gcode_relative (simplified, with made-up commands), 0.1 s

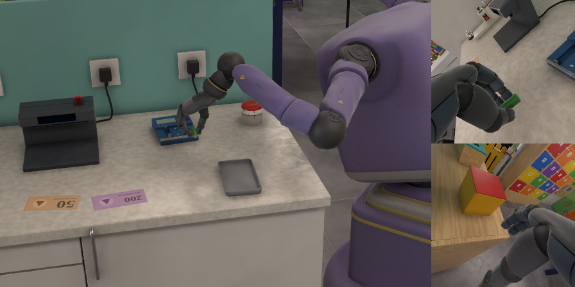R 479 31 262, 0 0 -100, 100 0 0, 83, tips 17 -11 104, 26 92 107, 7 92 107. L 410 621 93, 1 0 -100, -69 -72 -1, 8, tips 17 -29 105, 26 -53 106, 7 -53 106. Camera -618 1953 915, 52 -72 -46, -82 -57 -3

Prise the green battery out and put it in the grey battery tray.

T2 G91 G1 X-14.6 Y5.0 Z-0.5 A-0.1 B0.1 C0.5 S0.0
